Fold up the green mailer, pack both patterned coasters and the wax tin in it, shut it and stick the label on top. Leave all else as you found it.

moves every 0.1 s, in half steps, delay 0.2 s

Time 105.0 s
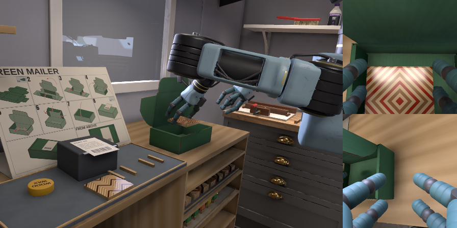C513 R559551532430571502553550568032t519476631i519524631m481524631r481476631e673512540 L510557496458585533562500579075t519546631i519454631m481452631r481548631e509502406

Rt500464500i500537500m500537500r500463500 L479574515r500486501e503532516
Rt500475500m500527500r500472499 L485580511e503534514
Rt500486499i500518498m500519499r500481498 L490574505e503534512
Rt500494499r500492499 L498564500e502526508
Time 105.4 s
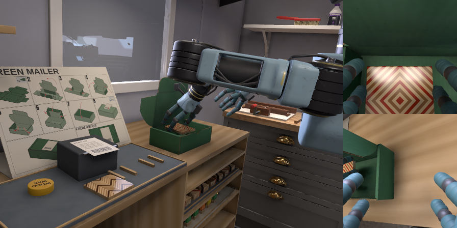C513 R559552532430572502553550568102t519440632i519558633m481558632r481442632e673512540 L507568499458585533562500579081t519549631i519451631m481452631r481548632e509507408

L500546498m500513501r500487500e502522508
Rt500498500i500502500 L500532496
L500516496
Lm500513500
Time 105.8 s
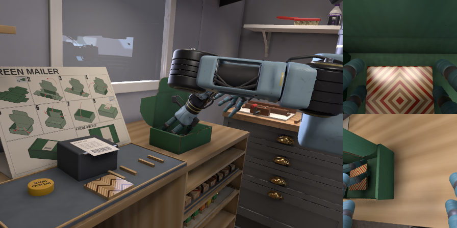C513 R559551532430571502553550568112t519434631i519566631m481566631r481434631e673512540 L507578499458585533562500579081t519549631i519451631m481452632r481548632e510511410

Lr500488500
Lm500512500r500488499
hold
Lr500489500
Lr500489500
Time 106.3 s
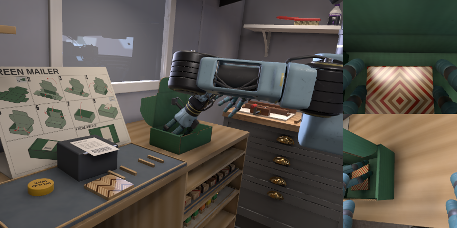C513 R559551532430571502553550568112t519434631i519567631m481566631r481434631e673512540 L507579499458585533562500579081t519549631i519451631m481452631r481548631e510511410

R500498496
R500498494
Lm500511500r500490501
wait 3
Lt500509500i500491500m500500502r500499502
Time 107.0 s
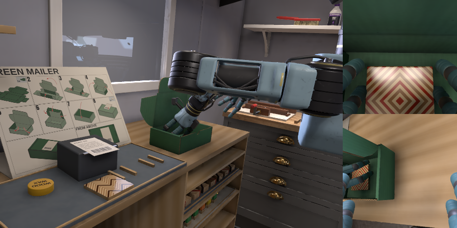C513 R559551532430571502553550568112t519434631i519567631m481566631r481434631e673512540 L507579499458585533562500579081t519549631i519451631m481452631r481549631e510511410

Lm500498502r500501502
Lm500496502r500503502
Lm500496501r500504501
Lm500494500r500505500
Lm500493499r500506499
